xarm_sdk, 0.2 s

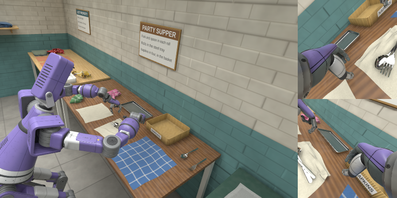R 689 -131 106, 18 22 -96, 82 50 27, 28, tips 15 26 124, 21 68 126, 4 69 125, -13 68 122. L 647 164 72, 0 1 -100, -97 25 0, 42, tips 15 -18 125, 24 -75 125, 6 -75 125, -10 -40 66. Base. Camera -7 -1060 937, 57 68 -46, 79 -61 7
right.set_servo_cartesian([689.2, -130.9, 106.2, 164.3, -5.3, 123.0])
right.set_gripper_position(245)
right.move_thumb(14.9, 25.6, 124.3)
right.move_index(20.8, 67.9, 125.6)
right.move_middle(4.2, 68.6, 125.2)
right.move_ring(-12.8, 68.5, 121.8)
left.set_servo_cartesian([646.8, 163.7, 71.9, 179.9, 0.6, -104.3])
left.set_gripper_position(375)
left.move_thumb(15.1, -17.9, 124.6)
left.move_index(24.1, -75.5, 125.3)
left.move_middle(6.0, -75.1, 125.0)
left.move_ring(-10.1, -40.1, 66.0)
base.move(0.0, 0.0, 0.0)

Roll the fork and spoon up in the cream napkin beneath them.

right.set_servo_cartesian([673.6, -127.9, 101.6, 172.3, -1.7, 128.5])
right.set_gripper_position(247)
right.move_thumb(15.1, 25.8, 124.3)
left.set_servo_cartesian([646.5, 163.8, 71.8, 179.9, 0.6, -104.3])
left.set_gripper_position(378)
left.move_thumb(15.2, -18.0, 124.6)
left.move_index(24.2, -75.3, 125.4)
left.move_middle(6.0, -75.0, 125.0)
left.move_ring(-10.1, -40.1, 66.1)
base.move(0.1, 0.0, 0.0)
